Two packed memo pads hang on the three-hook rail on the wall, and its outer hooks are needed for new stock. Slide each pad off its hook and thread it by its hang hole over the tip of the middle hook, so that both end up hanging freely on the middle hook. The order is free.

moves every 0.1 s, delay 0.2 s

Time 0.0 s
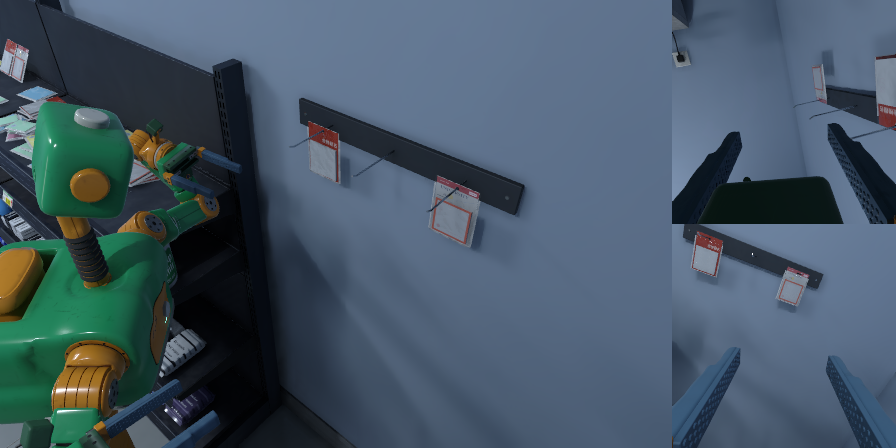C539 R458645337570507571570475433080e412691304 L448646461587508451549490586080e421686492

hold
R500513504501500502500 L507499500498500500500e500506498
R501532511504501506500 L519496499494500500500e497514495
R508539518506499507500 L529495498490500499500e496521491
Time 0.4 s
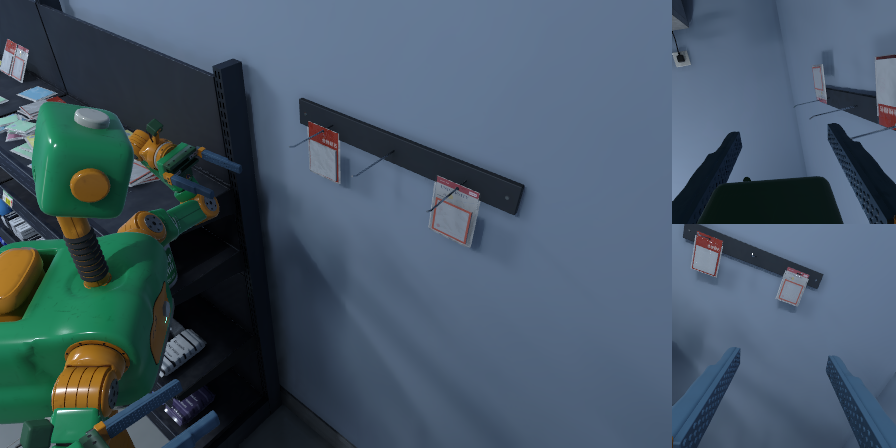C539 R458646338570507571570475433080e412691304 L448646461587507451549491587080e421686492

R517536523507495506500 L536494498487499499500e495523489
R525528526508491506500 L539494498485499499500e498520488
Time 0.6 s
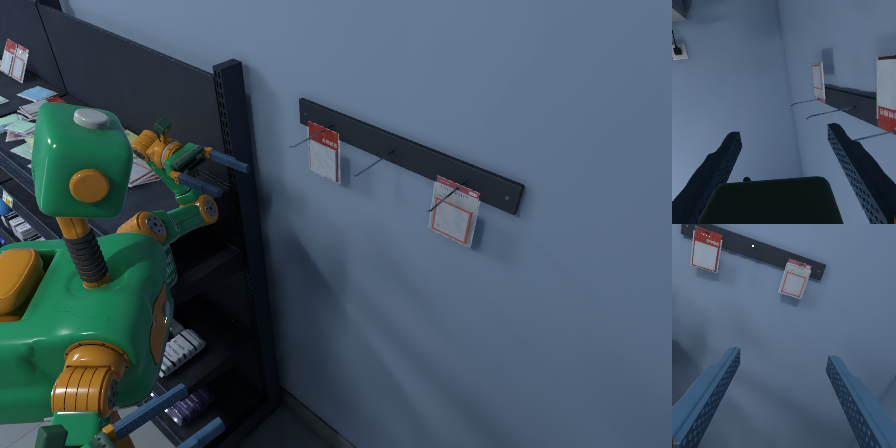C539 R459654341570507571571481432080e411697308 L453645461587505451550496587080e420688491

R530519529507488509500 L541494498485498499460
R530509530505488511500 L541495497485497499460
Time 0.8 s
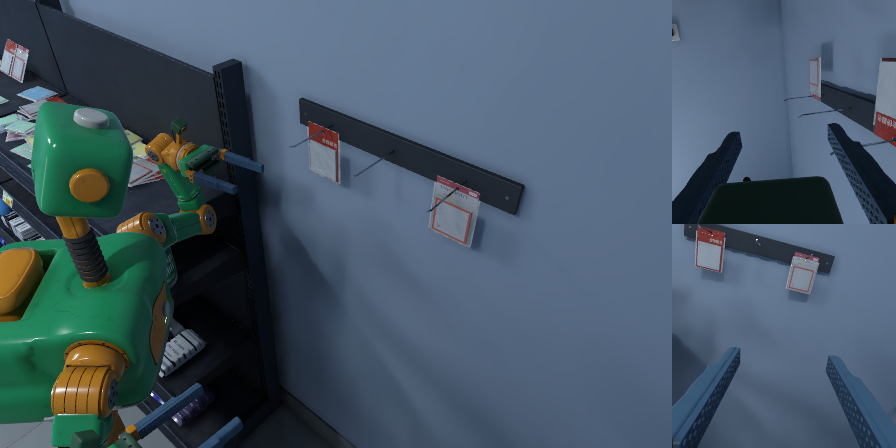C539 R464661346566505575575488435080e410704314 L462644460587500451549505587080e419693489

R527503529504489513500 L541496496485497498462
R524497530504491515500 L541497495485496498500
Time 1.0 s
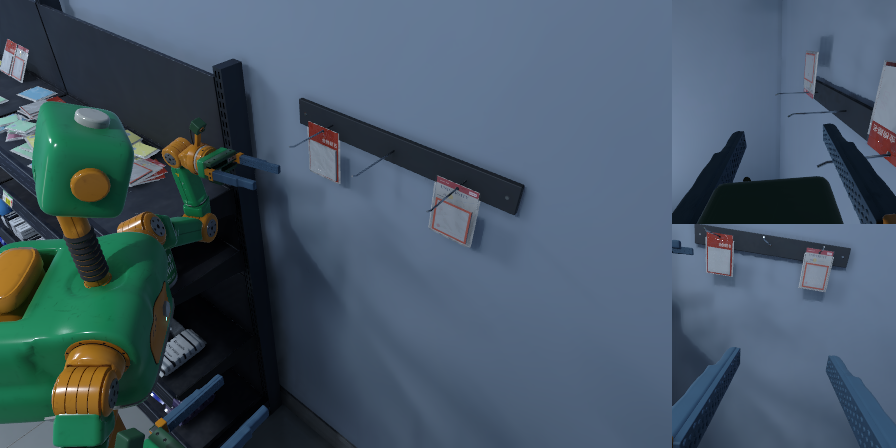C539 R469664351560505580580495440080e412706315 L469643460587496451549512586072e420696487

R522493530503494516500 L540499494485495498500
R519489530502496515500 L536501493486494498500
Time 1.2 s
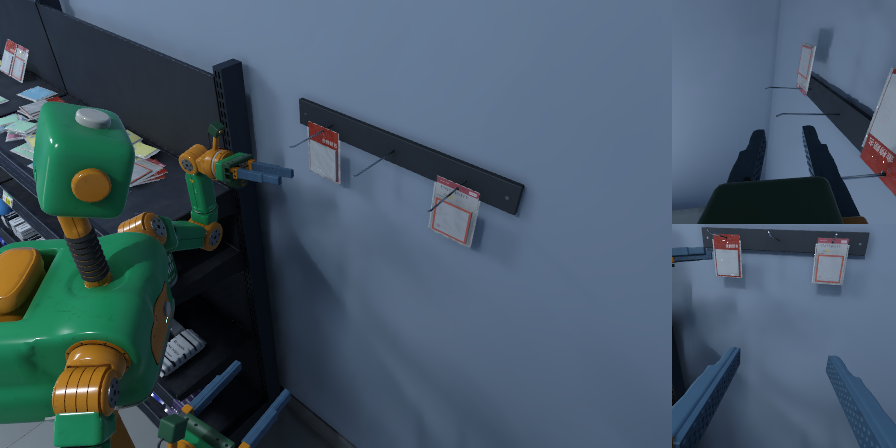C539 R477665360550510586586507450080e416702312 L481642459588488454547523585034e422699484

R516487528502498514500 L530503492488494498500
R514486526501499513500e520461490 L526504492490494498500
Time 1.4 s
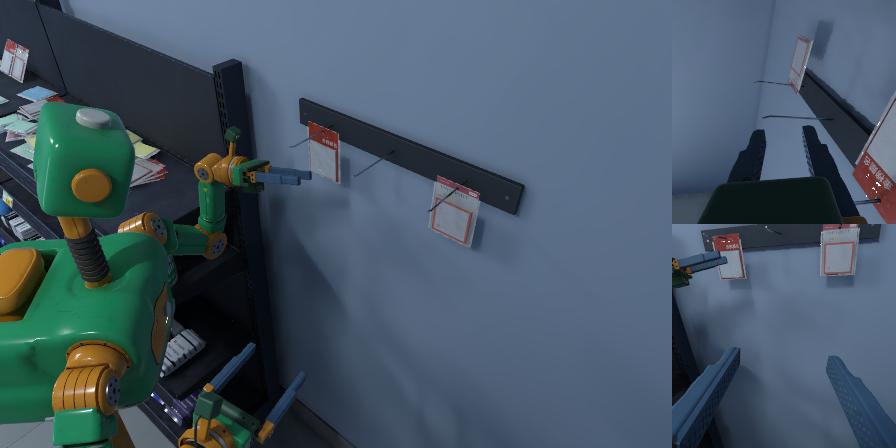C539 R482663367544515589587519454080e421695307 L490642458590483459544532584034e425702480

R512486524500501511500e524469498 L524505491491493497500
R511487523498504510500e529478506 L523507489492493496500
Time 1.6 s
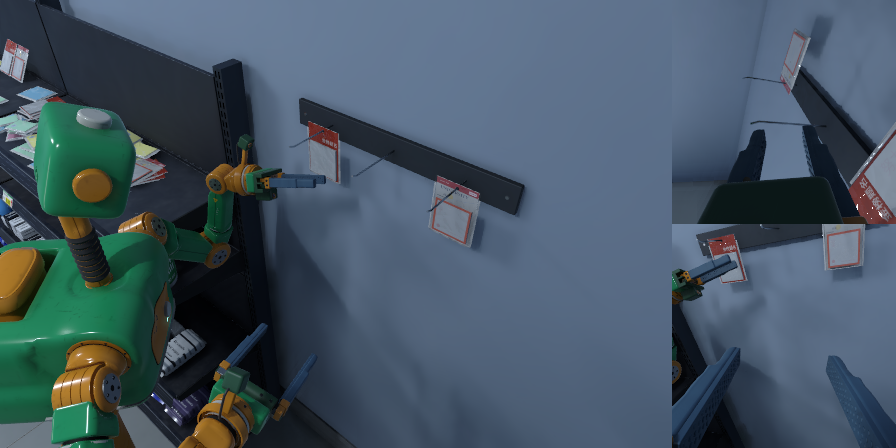C539 R485661372541518589586526455080e426685303 L496643457591479464542537583034e428704475

R510486523497505510500 L522508488492493496500
R509485525496506511500 L524510487492493495500
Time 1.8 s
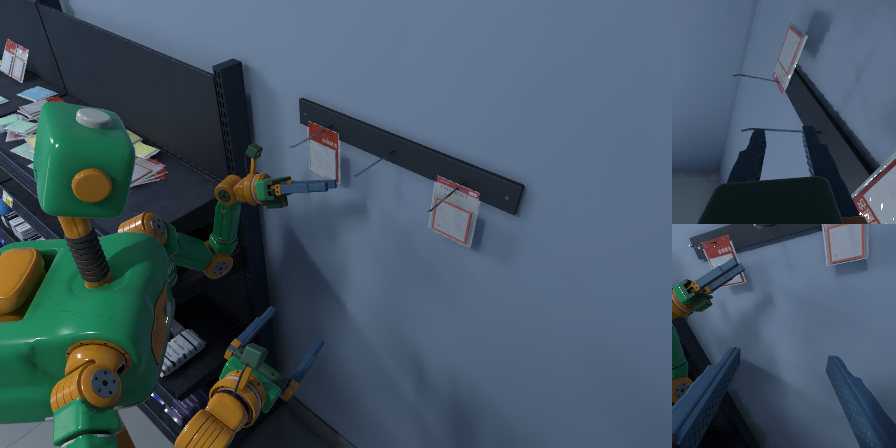C539 R488657378540524589582535454080e431678303 L503645454592474471538542582034e430707470

R509484527495509512500 L527514484492492493500
R508484528494511512500 L527516483491491491500
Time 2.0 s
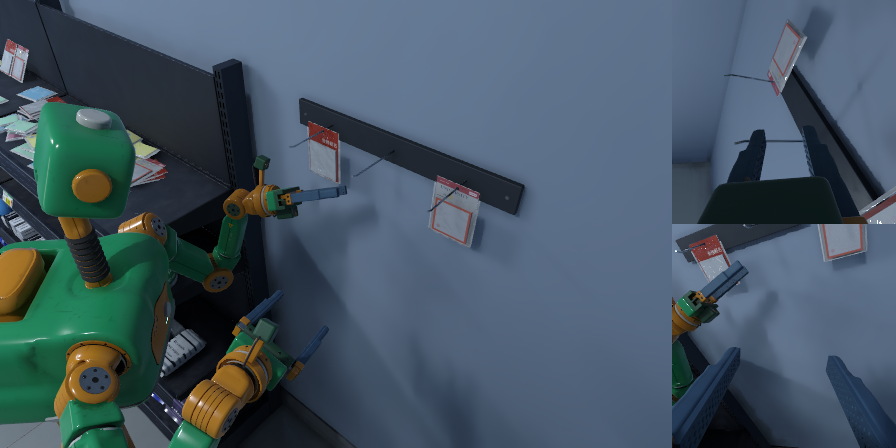C539 R491655383541530586577540450080e439674306 L508647451593469478535546582034e432710462

R506485526495513511500 L525516484492492491500e495504454
R504486525496514510500 L524516485492494492500e499499466
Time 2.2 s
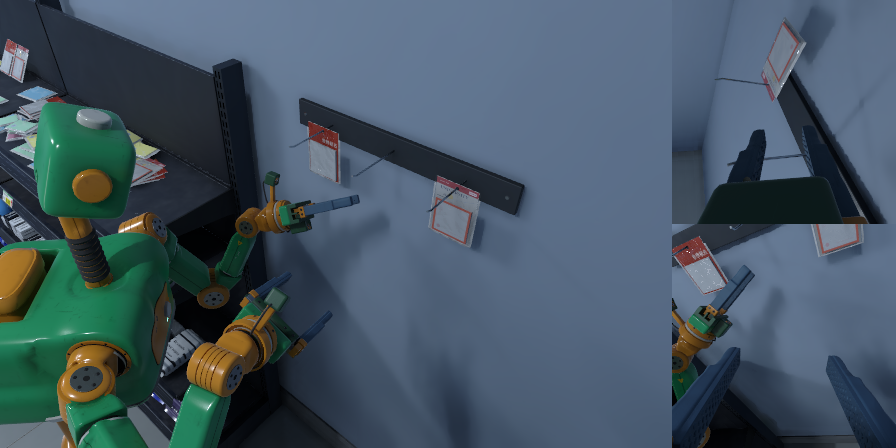C539 R493651390544538582569544443080e447669311 L515650448592463486532549581034e432713452

R503486524497515509500 L524516486492495492500e503496480
R503487524497516508500 L523515489492496493500
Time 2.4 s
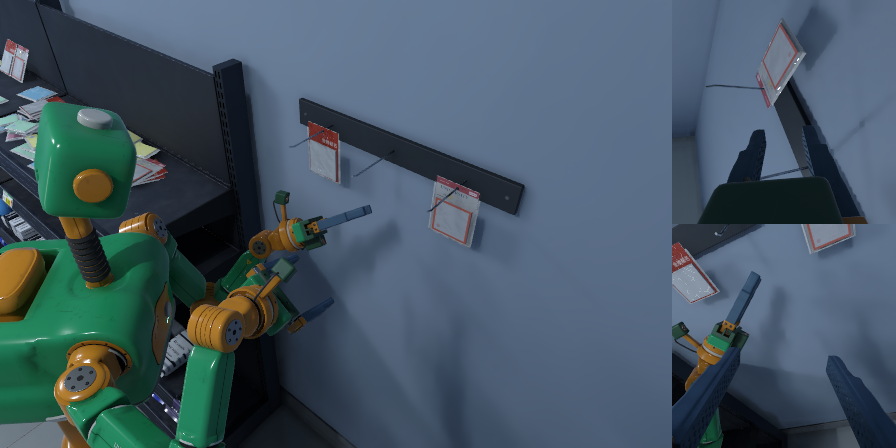C539 R494648395548546575559547434080e453662318 L521654444589456494531552580034e430714441

R503488524498516507500 L523515491491497494500
R501489523499516507500 L522514493492498494500
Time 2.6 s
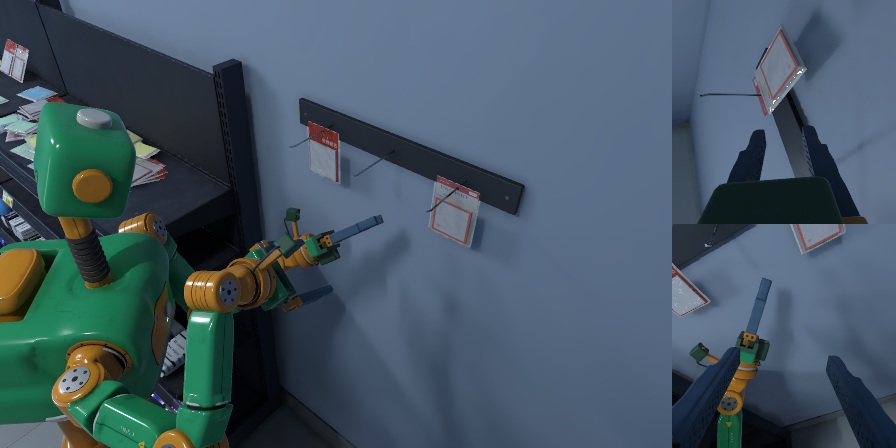C539 R495646399551550570551548429080e457655324 L525656442587451498532554578034e431714437

R500490522500517506500 L520513494493498495500
R500491521501517505500 L517512495494498496500
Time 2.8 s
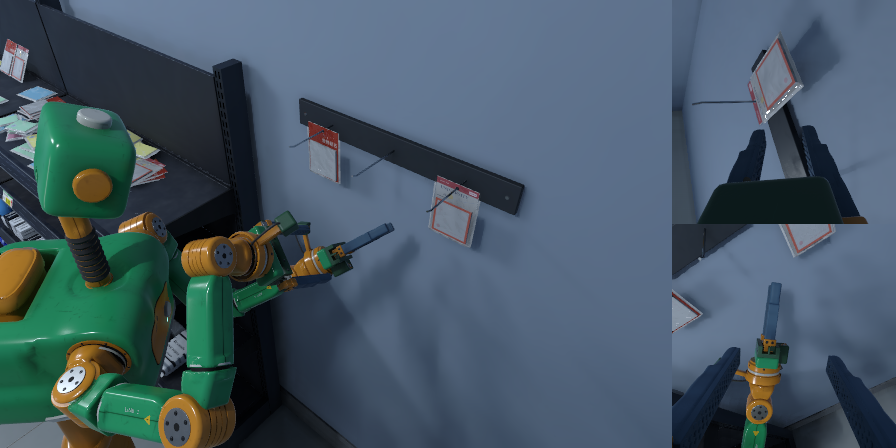C539 R496644404556555562539549422080e459648332 L530659440585447504533557575034e433712437

R499491519501517504500 L514509495495499496500
R498494512501511502500 L508505496497499498500
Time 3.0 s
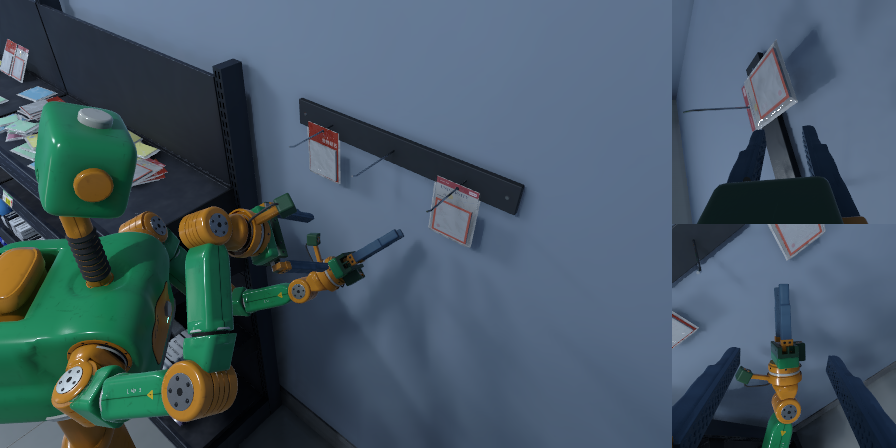C539 R496641410562559553523550417080e459642339 L536663439581443509534560572034e437710439

R498497504501504500500
hold
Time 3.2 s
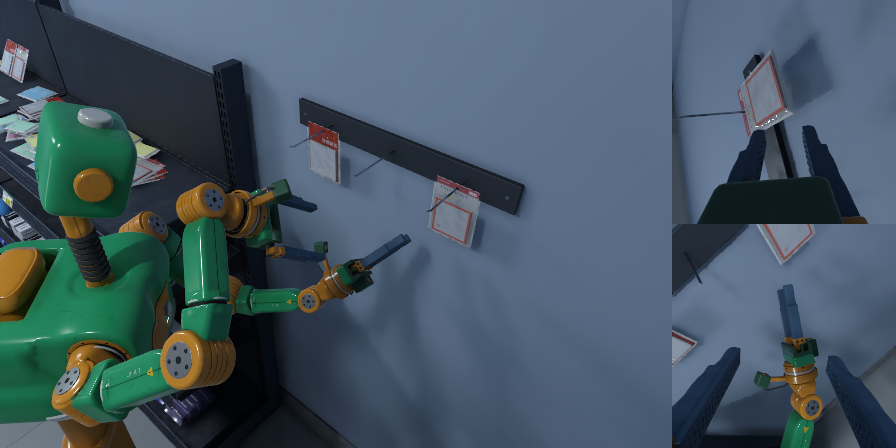C539 R496640414565560547514551415080e458637347 L539664438580441512535561571034e441707440

hold
hold
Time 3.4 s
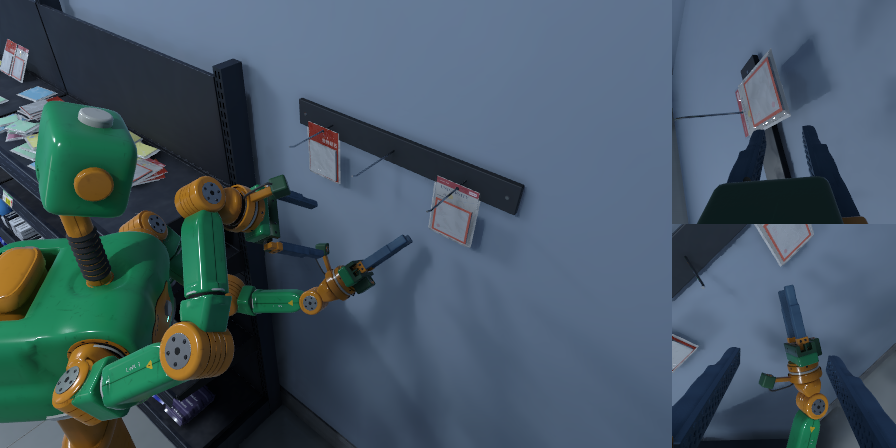C539 R496639415566560544510551415080e457635349 L539665438579441513535562571034e442706439

hold
L498499501
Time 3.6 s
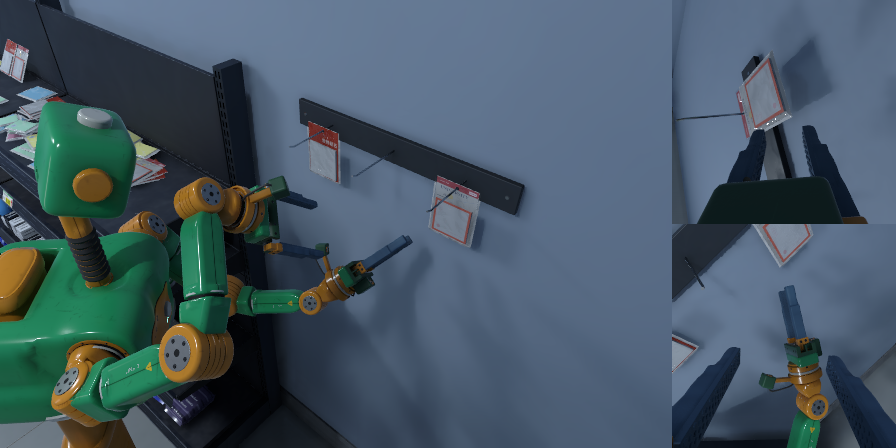C539 R496639415566560545510552415080e457636349 L539665437580441513535562571034e442706439

R498500500 L497499501
hold
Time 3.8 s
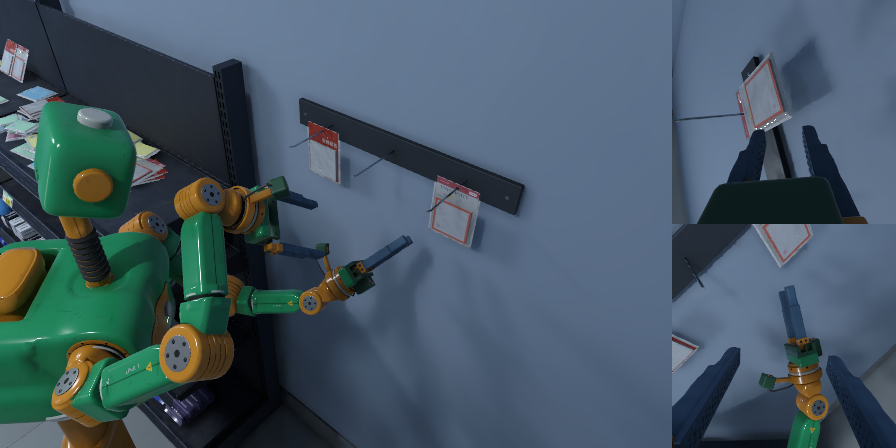C539 R496639415566560545511552415080e457636348 L540665437580441513534562571034e442706439

hold
hold
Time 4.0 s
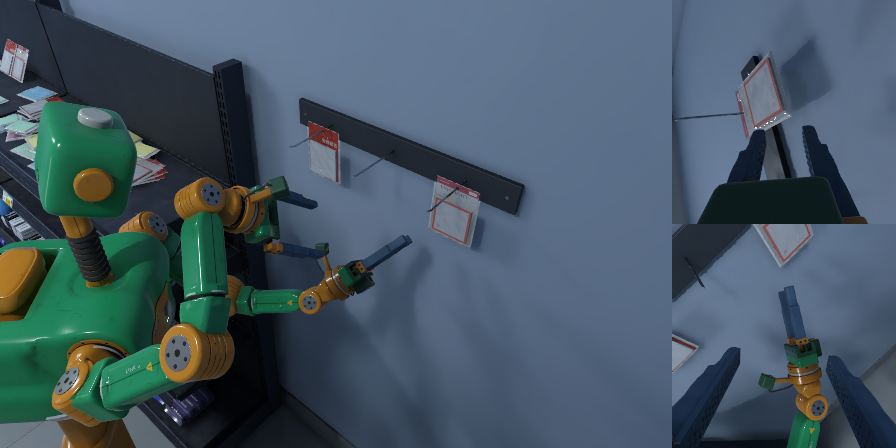C539 R496639415566560545511552415080e457636348 L539665438580441513534562571034e441707439

L514494502501501502500
L528489504503502503500
R499500500 L525488503
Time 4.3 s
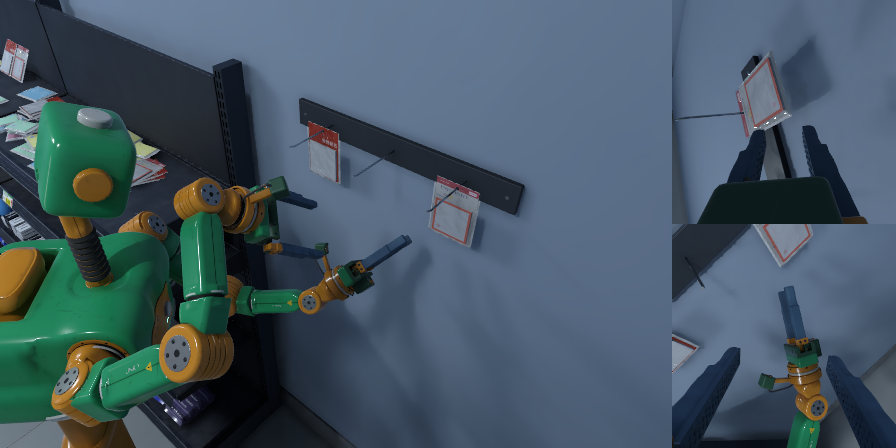C539 R496639415566560545511552415080e457636348 L539665438580441513534562571034e441707439

L516488502501500502500
L510488498
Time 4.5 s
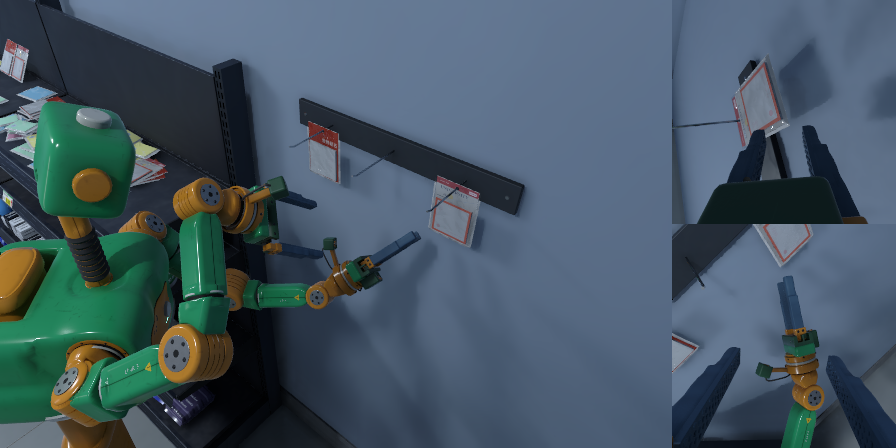C539 R495639414566560545511552415080e457636348 L544663438581442511534562571034e447701441

L506489496
L504490495501501499500
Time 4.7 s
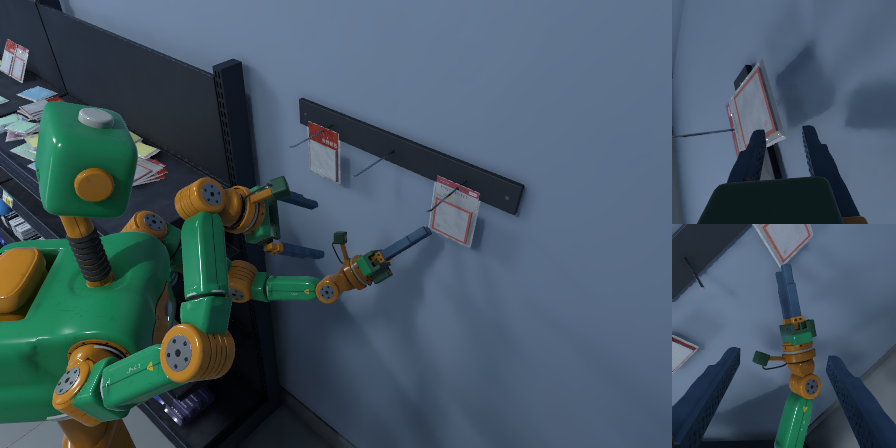C539 R496639415566560545510552415080e457636348 L549661439581443510534561572034e450697442

L501491494502501498496
L498490490504502497500
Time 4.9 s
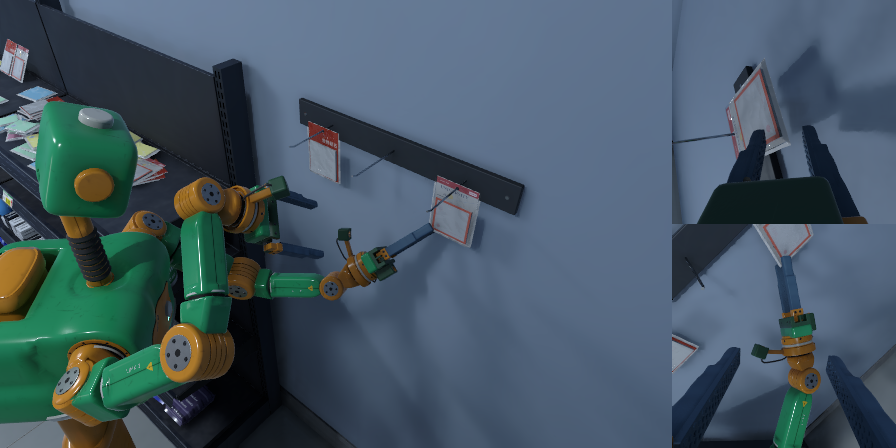C539 R495639415566560545510552415080e457635348 L552658439582443510533561572034e452694441

L495489484506503495492
L491491483506503494500
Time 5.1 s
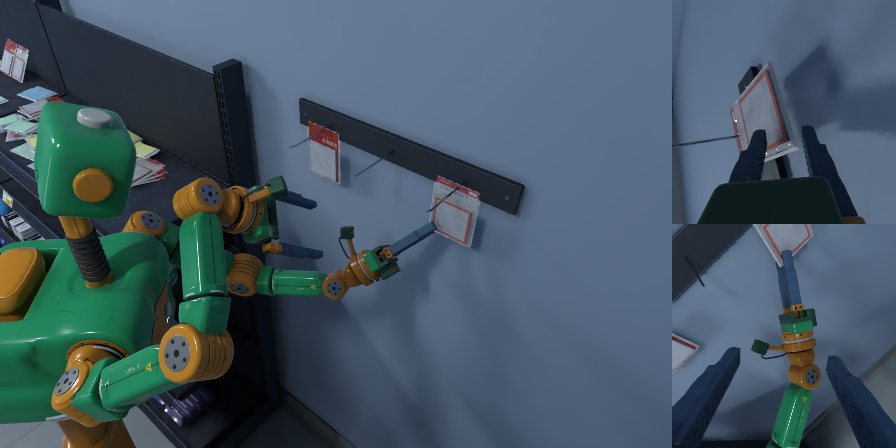C539 R495639415566560545511552415080e457635348 L553656437581442509535559572030e453692441

L488492483506503495493
L488492483506503496500
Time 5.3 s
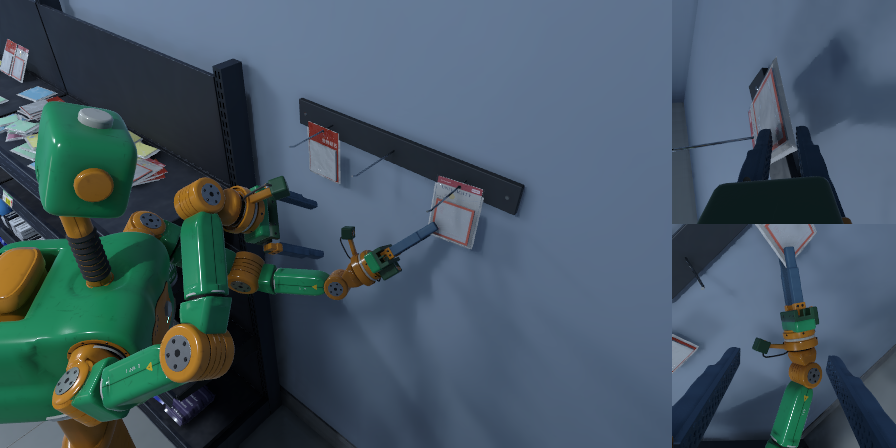C539 R496639415566560545510552415080e457636348 L552654434579439504539555574022e454690441

L489493486505503496500
L492495492
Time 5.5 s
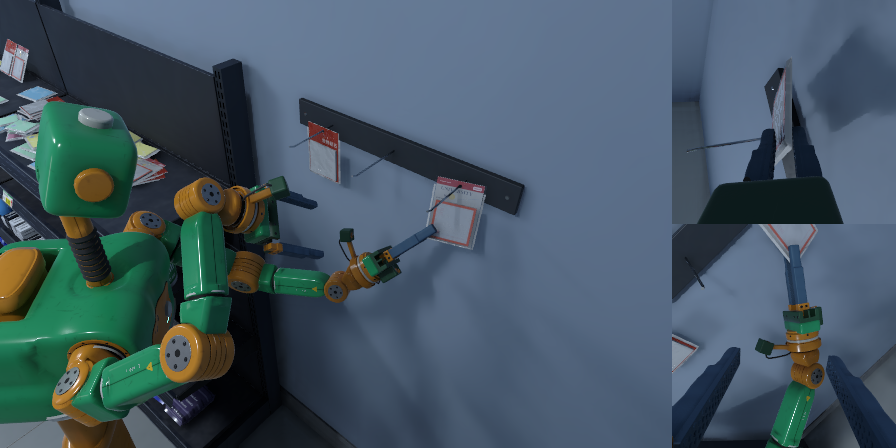C539 R496639415566560545510552415080e457636348 L550652430577436500542550576015e454690441

hold
hold
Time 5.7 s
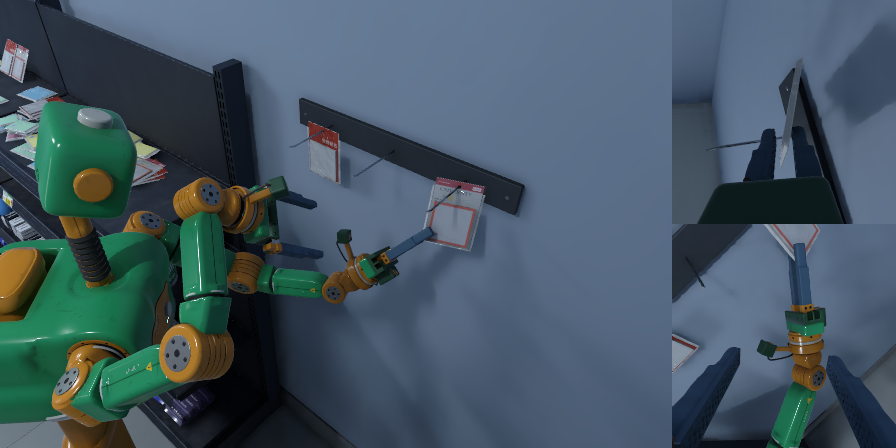C539 R495639415566560545511552415080e457635348 L549650427575434496545546577015e454691441

L498499500500500500493
L497499500500500500493
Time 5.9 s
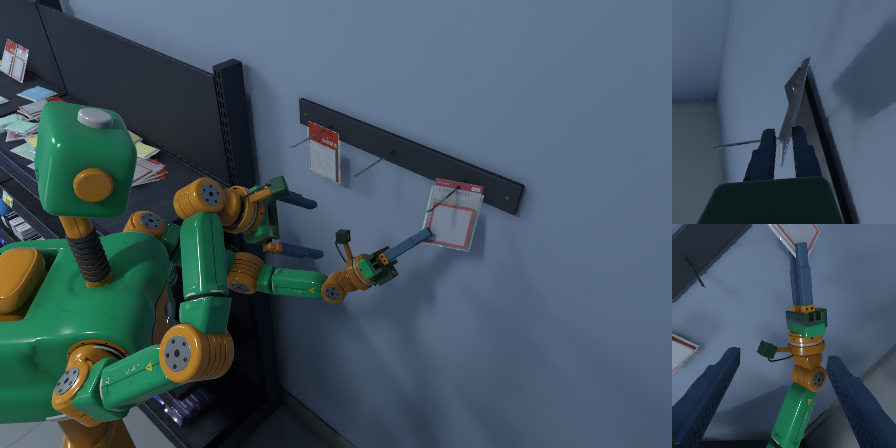C539 R495639415566560545511552415080e457636348 L548650427574433495546545577015e454691442

L497499499500500500495
hold
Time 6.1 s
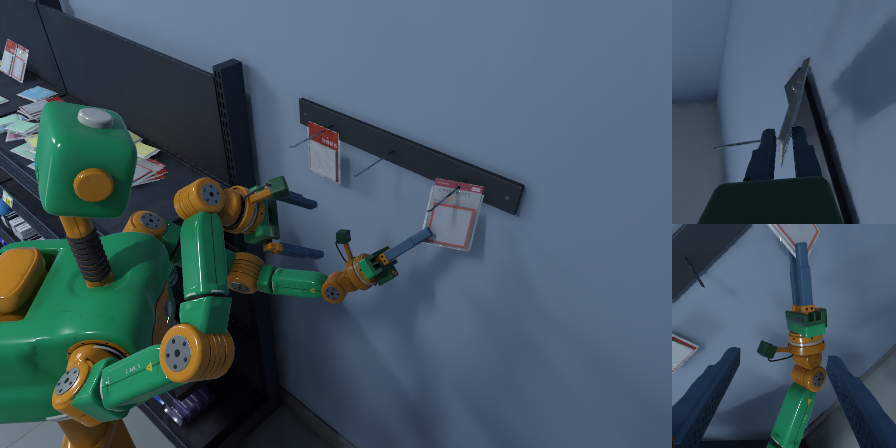C539 R496639415566560545510552415080e457636348 L548650427574433495545545577011e454691442

hold
hold
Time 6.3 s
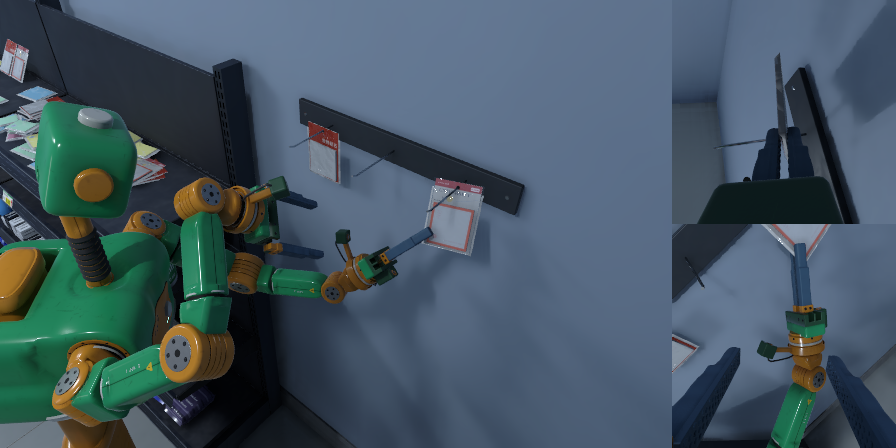C539 R496639415566560545510552415080e457636348 L548650426574433495545545577006e453692442

L498500500500500499490
hold
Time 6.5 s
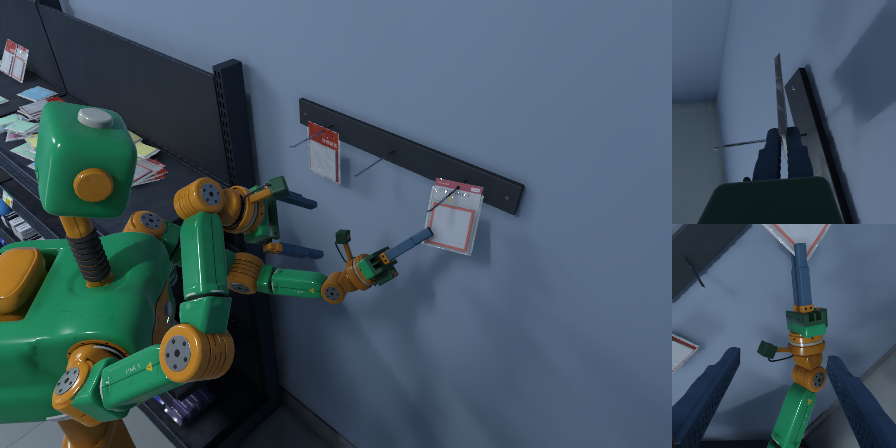C539 R495639415566560545511552415080e457636348 L548650426574433495545545577005e453692441

L497499500
hold
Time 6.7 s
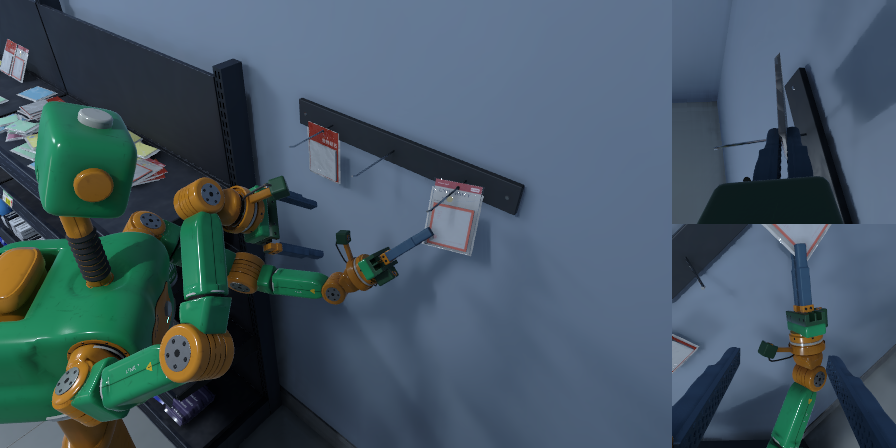C539 R495639415566560545511552415080e457636348 L548650427574433495546545577005e454691441

hold
hold
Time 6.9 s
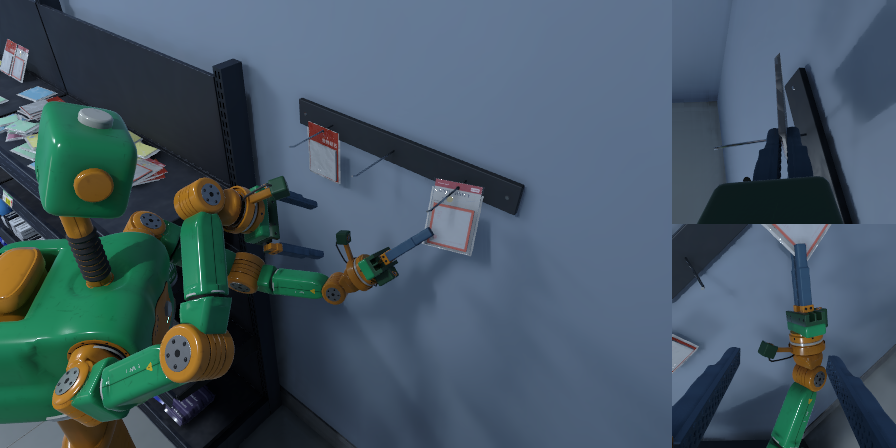C539 R496639415566560545510552415080e457636348 L548650426574433495546545577005e454691441

hold
hold
L497498500
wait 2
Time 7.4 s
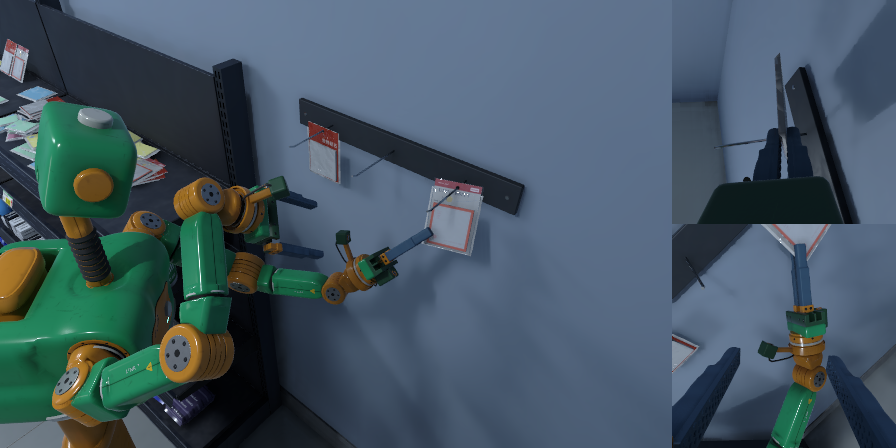C539 R495639415566560545511552415080e457636348 L548650427574433495546545577005e454691441

L492499495501502499500
L487499490501503498500
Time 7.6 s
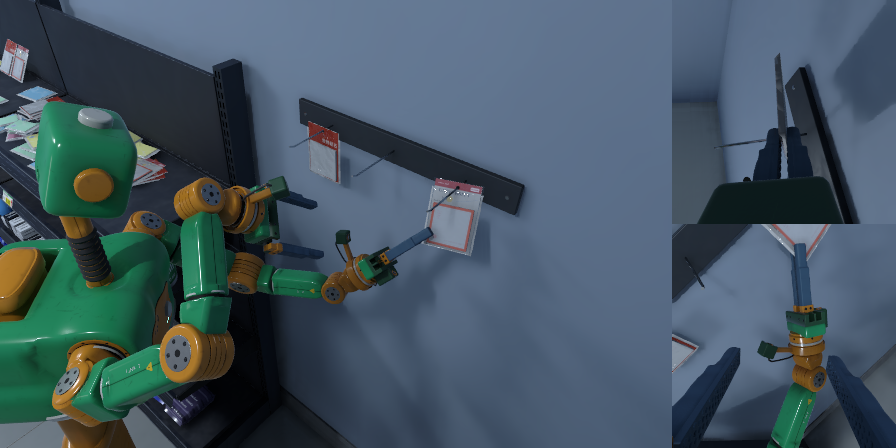C539 R496639415566560545510552415080e457636348 L548650426574433495546545577005e454691442

L482500486501505497500
L479500482502506497500
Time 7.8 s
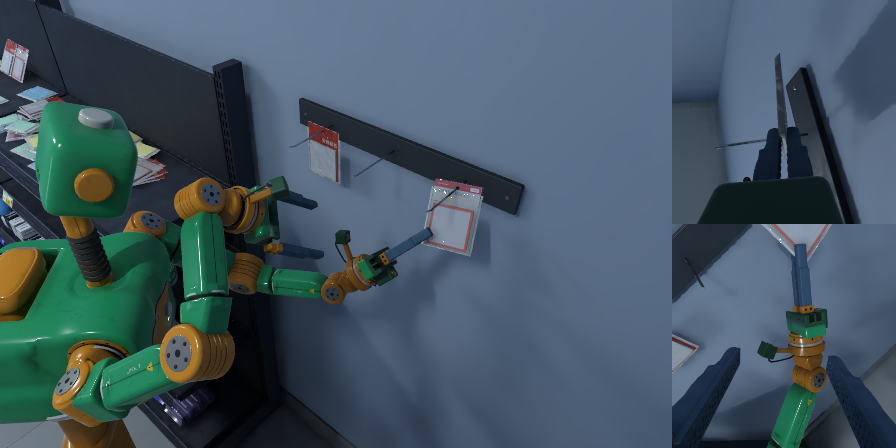C539 R496639415566560545510552415080e457635348 L547650426574433494547545576005e453692442

L478501480502507496500
L478501480502507496500e496506508
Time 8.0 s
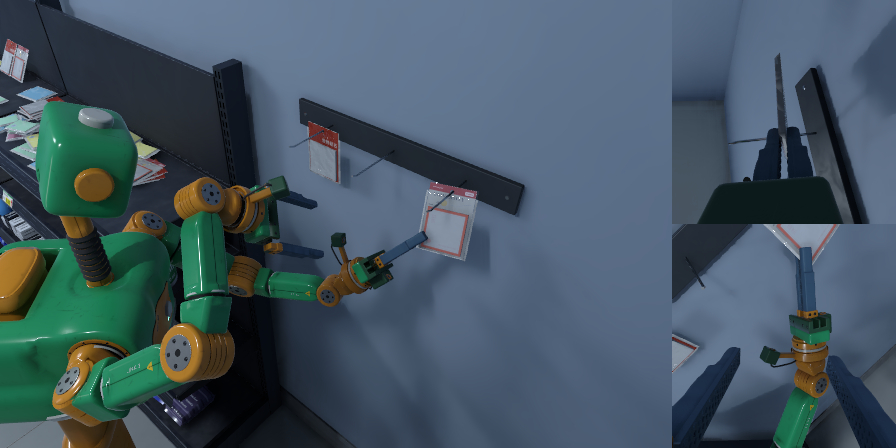C539 R496639415566560545510552415080e457635348 L544650423573432491550544575005e451695442

L482501483502506497500e498503509
L485500487501505497500
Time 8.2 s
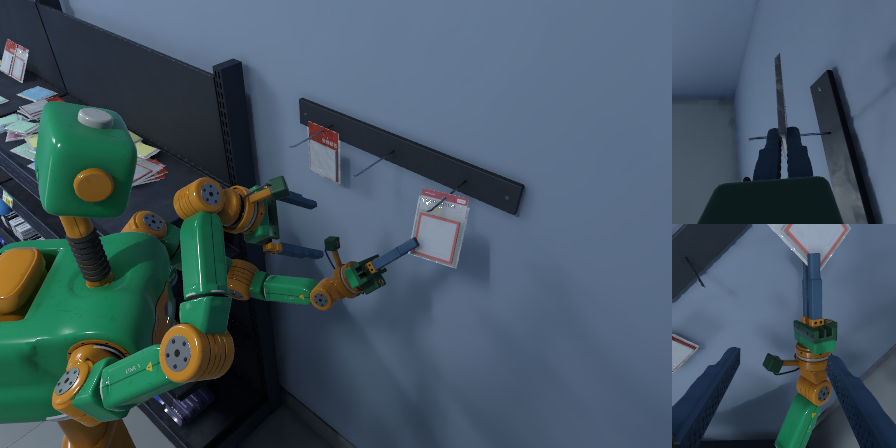C539 R495639415566560545511552415080e457635348 L541650420571431488553542574005e449698443

L487497489501503498500
L488494489
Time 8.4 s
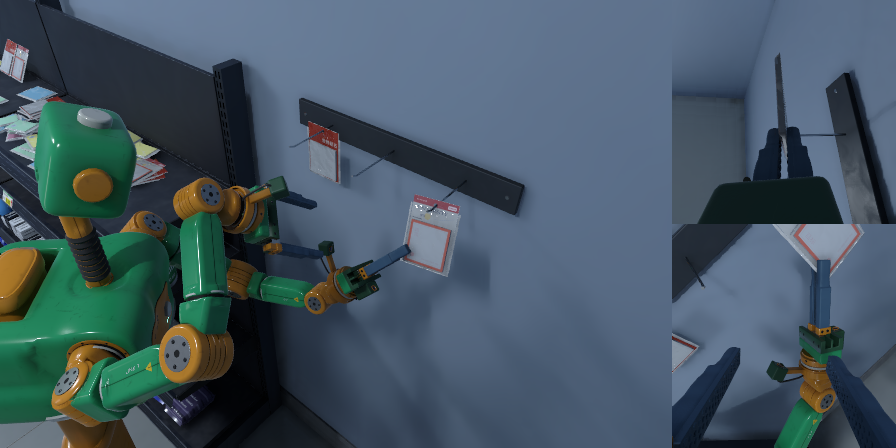C539 R495639415566560545511552415080e457636348 L536651415568429483558539571005e448699445

L488494489
L487494490
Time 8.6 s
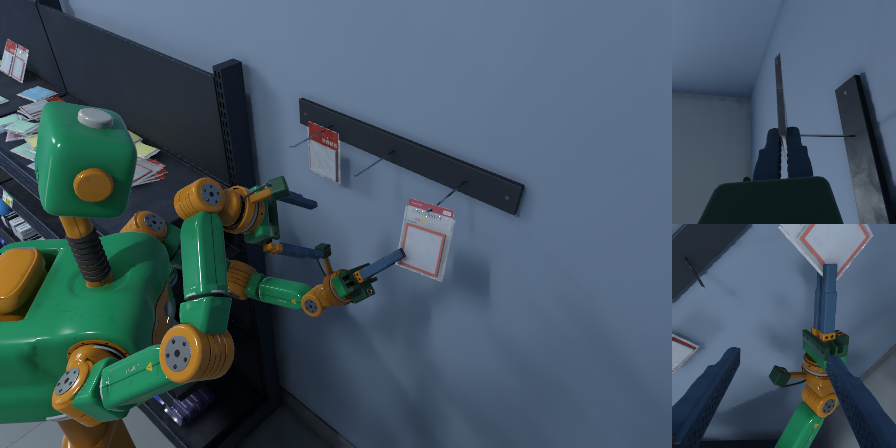C539 R496639415566560545510552415080e457636348 L534650412567428481560538570005e448700445

L483495498
L477497507
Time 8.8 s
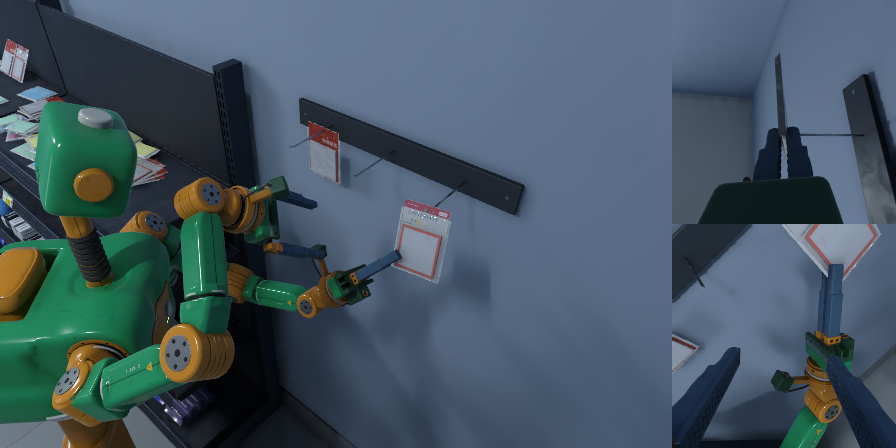C539 R496639415566560545510552415080e457636348 L532649410567428481560538570005e446702444

L470499519
L464499528499500499500
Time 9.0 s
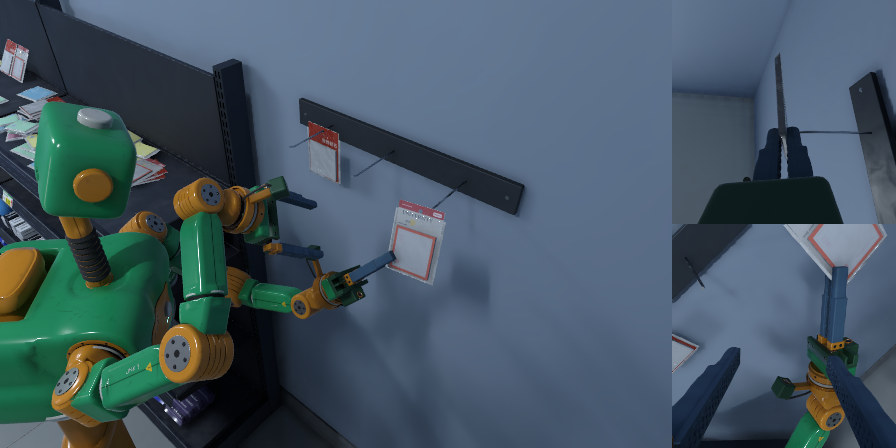C539 R495639414566560545511552415080e457636348 L530648408567428481561538570005e444704443

L461499534
L461499536
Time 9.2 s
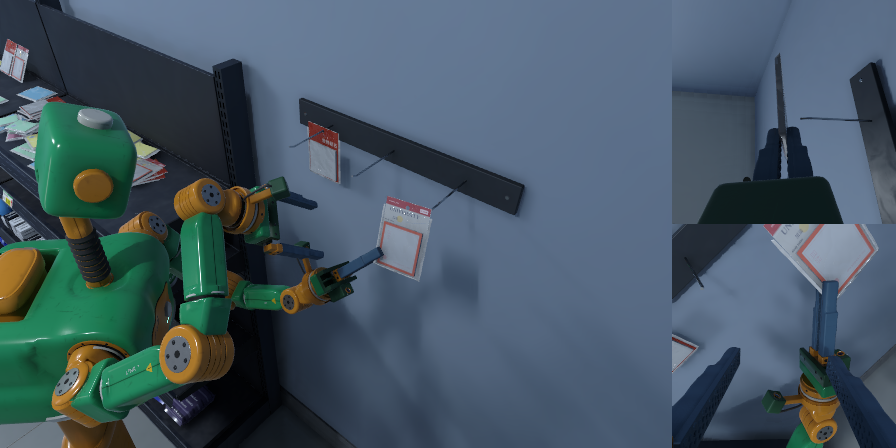C539 R496639414566560545511552415080e457636348 L523648412567429480560538570005e439709446

L465499534
L472499530
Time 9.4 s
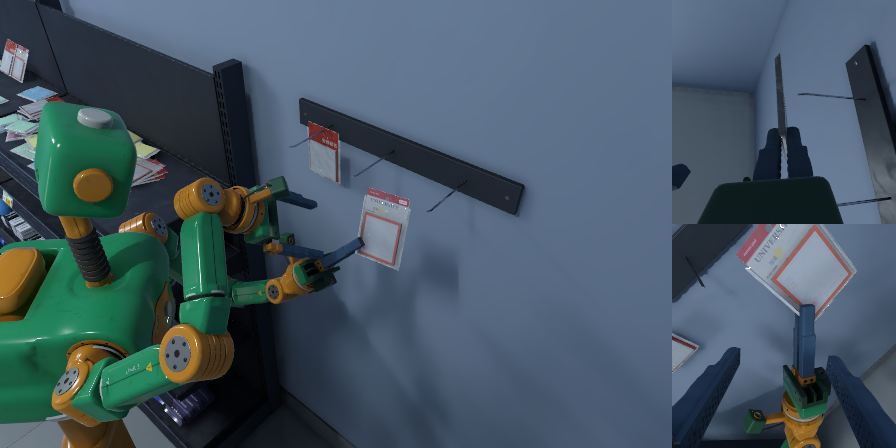C539 R495639415566560545511552415080e457636348 L514648419568429480561538570005e432713450

L480499524
L488499517
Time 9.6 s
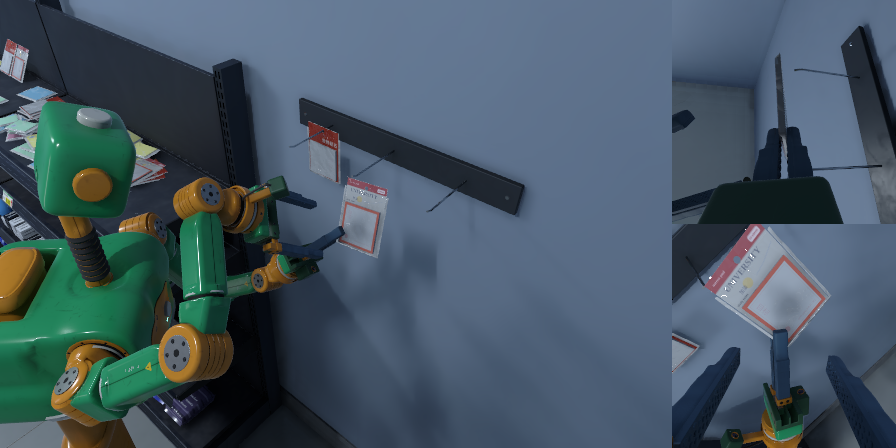C539 R495639415566560545511552415080e457636348 L506648427567429480561538570005e425715455

L494499509
hold
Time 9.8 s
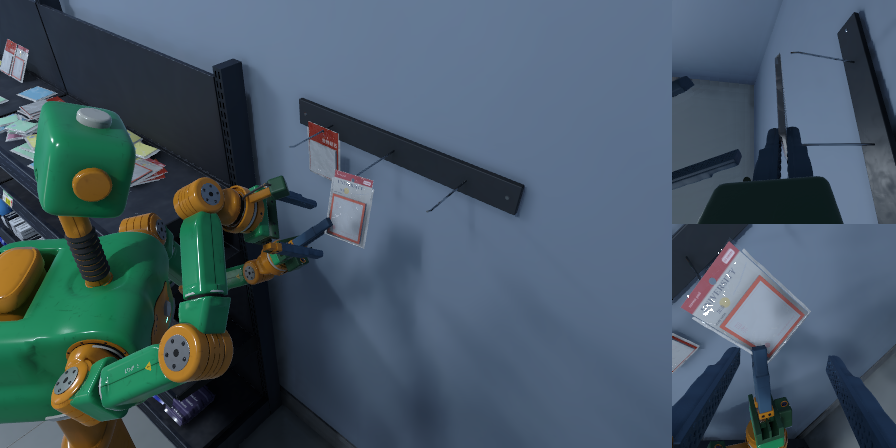C539 R495639415566560545511552415080e457636348 L502648432567428480561538570005e420716460

hold
hold
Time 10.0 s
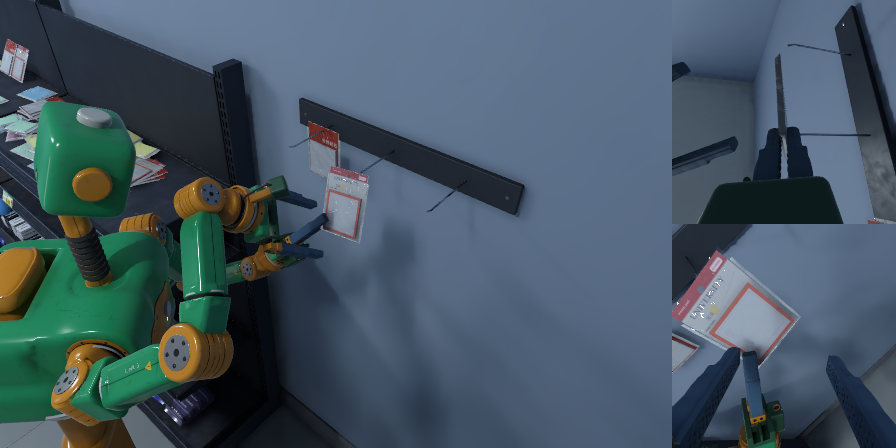C539 R495639415566560545511552415080e457636348 L500648435567428480561537570005e419715463

hold
hold
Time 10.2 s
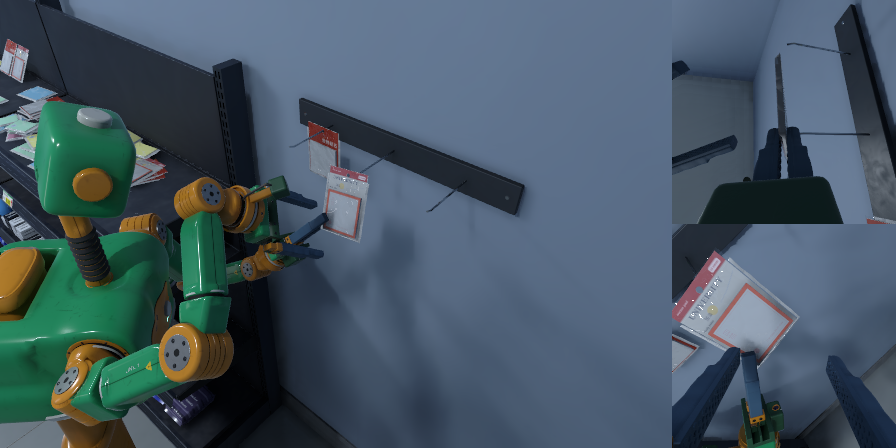C539 R496639415566560545510552415080e457636348 L500648435567428481561538570005e419715463

L499500499
L500501499
hold
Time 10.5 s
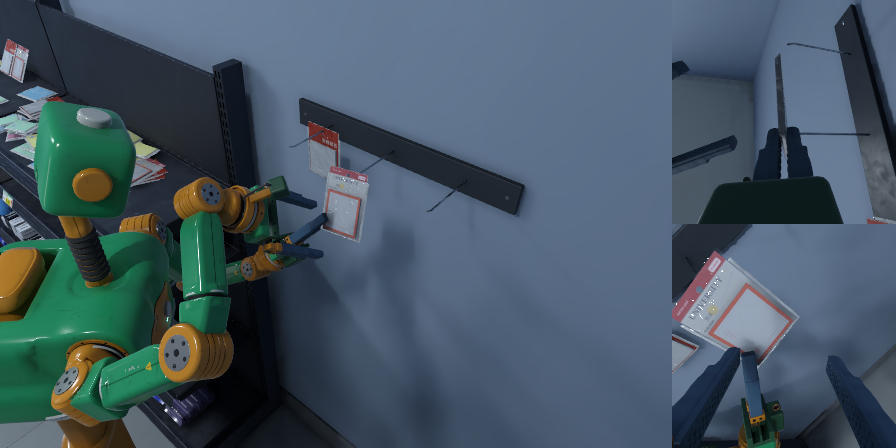C539 R495639415566560545511552415080e457636348 L500648435567428481561538570005e419715463

hold
hold
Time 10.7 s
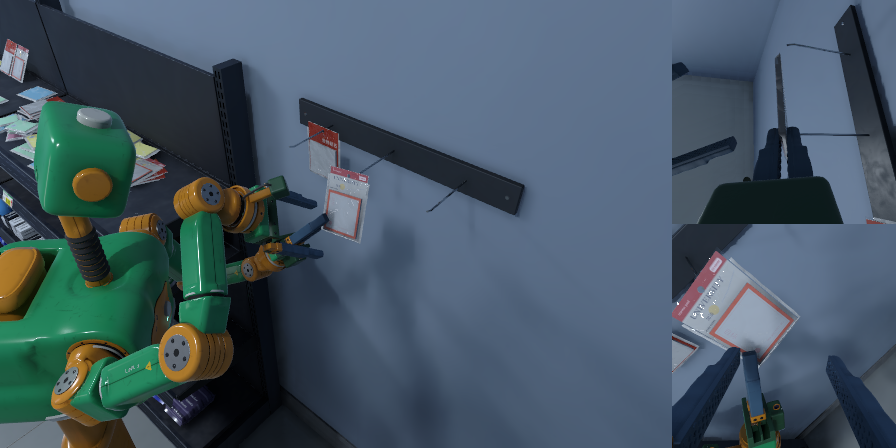C539 R495639415566560545511552415080e457636348 L501648435566428481561537570005e419715463

L500501501
L502502502
L503502502
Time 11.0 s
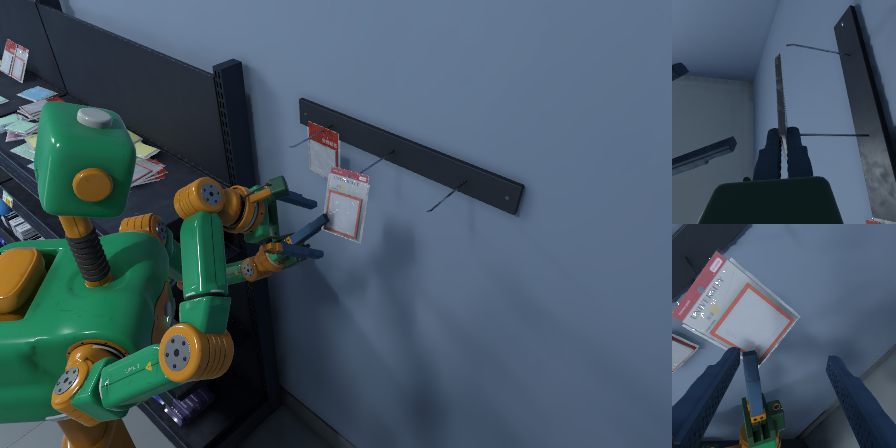C539 R495639415566560545511552415080e457636348 L501649435567428481561538570005e419715463

L502502502
L502502503
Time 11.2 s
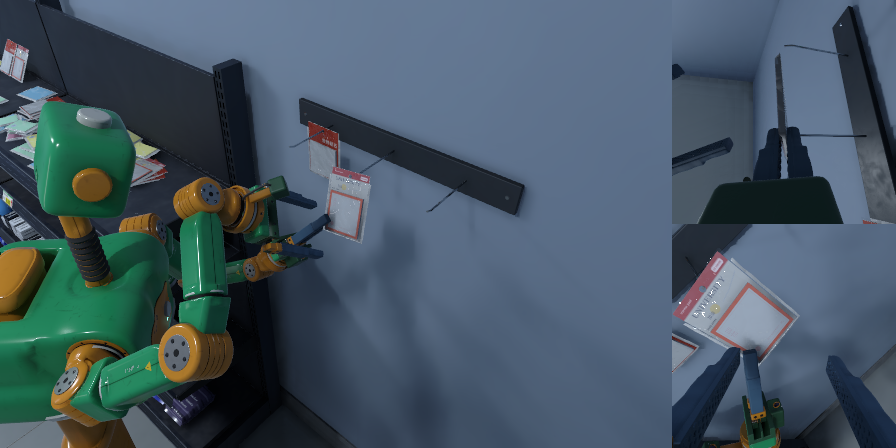C539 R495639415566560545511552415080e457636348 L502649435566428481561537570005e419714464

L503502503
L504502505
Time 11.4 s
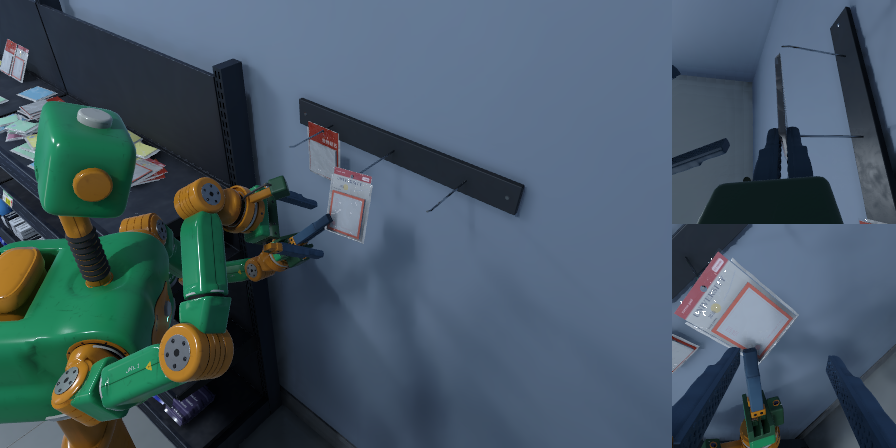C539 R496639415566560545511552415080e457636348 L502650436567428481561538570005e420714465

L505503506
L503502504
